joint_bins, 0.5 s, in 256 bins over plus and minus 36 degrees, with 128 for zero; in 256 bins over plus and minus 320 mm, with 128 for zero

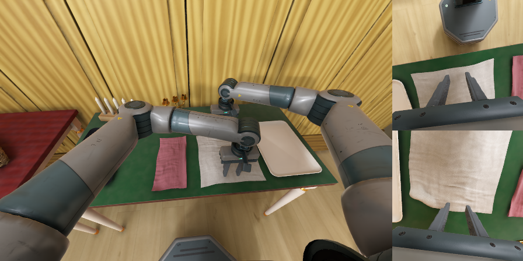R joints 81 33 -91 89 -98 83 -123, 659 -190 64, 0 1 -100, 2 100 1, 45. L joints 78 -8 -95 99 78 -89 106, 411 -186 66, 0 1 -100, 2 100 1, 46. Torso joints 676. Base. Camera 136 -10 641, 68 -6 -73, -9 -100 0

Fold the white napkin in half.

128 131 128 128 128 128 125 90 127 124 128 122 128 128 126 91 128 128 128 128
